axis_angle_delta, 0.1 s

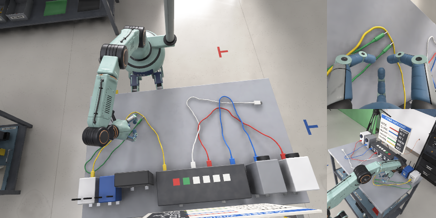R 532 -19 34, -39 39 -83, 31 91 28, 29, tips 0 -23 133, 19 11 133, -20 11 132. Base. Camera 846 165 948, -39 -3 -92, 8 99 -7

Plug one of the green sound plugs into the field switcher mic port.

position: -0.3 0.3 -0.6; rotation: 0.00 0.00 1.00 3.0; gripper: 2.9; thumb: 0.0 0.1 0.0; index: 0.0 0.0 0.0; middle: 0.0 0.0 0.0
base: 0.0 0.0 0.0
